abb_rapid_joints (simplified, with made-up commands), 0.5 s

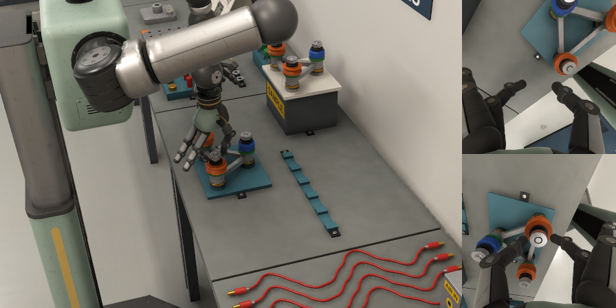R joints 106 10 -116 132 -63 -3 9, 316 -39 122, 1 0 -100, -95 -32 -1, 37, tips 0 -28 145, 23 99 132, 0 26 146, -23 100 132. L joints 118 36 -123 139 -63 3 -130, 355 162 170, 1 0 -100, -75 -67 0, 43, tips 0 31 145, 23 -102 129, 0 -29 146, -23 -101 131. Torso joints 804. Base. Camera 45 -1434 1067, 18 81 -56, 96 -26 -6
T_ROB_R: MoveAbsJ [106.2,10.4,-115.5,132.5,-63.0,-3.4,9.1], v10, fine, tool0;
T_ROB_R: g_MoveTo 37.1;
T_ROB_R: Set_thumb [0.0,-28.4,144.7];
T_ROB_R: Set_index [23.0,99.2,132.2];
T_ROB_R: Set_middle [0.0,26.4,146.4];
T_ROB_R: Set_ring [-23.0,99.9,131.6];
T_ROB_L: MoveAbsJ [118.5,35.5,-122.6,139.5,-63.1,3.4,-130.0], v10, fine, tool0;
T_ROB_L: g_MoveTo 42.5;
T_ROB_L: Set_thumb [0.0,31.0,144.7];
T_ROB_L: Set_index [23.0,-102.3,129.4];
T_ROB_L: Set_middle [0.0,-29.2,146.2];
T_ROB_L: Set_ring [-23.0,-100.9,130.7];
Set_torso [804.4];
Set_base [0.0,0.0,0.0];

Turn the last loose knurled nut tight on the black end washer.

T_ROB_R: MoveAbsJ [109.3,9.0,-118.5,132.6,-59.0,-2.5,-50.1], v30, fine, tool0;
T_ROB_R: g_MoveTo 37.0;
T_ROB_R: Set_thumb [0.0,-28.7,144.4];
T_ROB_R: Set_index [23.0,102.7,129.8];
T_ROB_R: Set_middle [0.0,25.9,146.4];
T_ROB_R: Set_ring [-23.0,102.7,128.9];
T_ROB_L: MoveAbsJ [118.5,35.6,-122.6,139.5,-63.1,3.5,-130.0], v10, fine, tool0;
T_ROB_L: g_MoveTo 43.0;
T_ROB_L: Set_thumb [0.0,30.9,144.6];
T_ROB_L: Set_index [23.0,-102.3,129.9];
T_ROB_L: Set_middle [0.0,-29.3,146.1];
T_ROB_L: Set_ring [-23.0,-103.2,128.5];
Set_base [0.0,-0.1,0.0];
